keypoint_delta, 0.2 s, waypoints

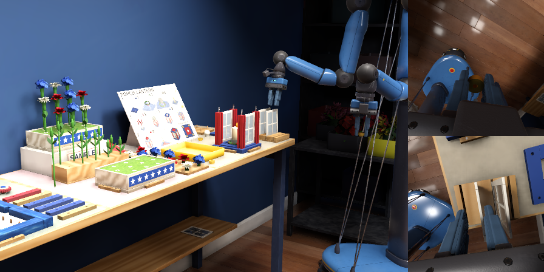R 344 402 2701, -16 97 -21, -78 0 63, 26. L 595 417 2044, -5 100 -4, -95 -3 31, 23. Base. Camera 1425, 0 21 98, 100 0 0

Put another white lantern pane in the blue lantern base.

R500500499501500501501500501 L500500500523500492479499506 B500500500
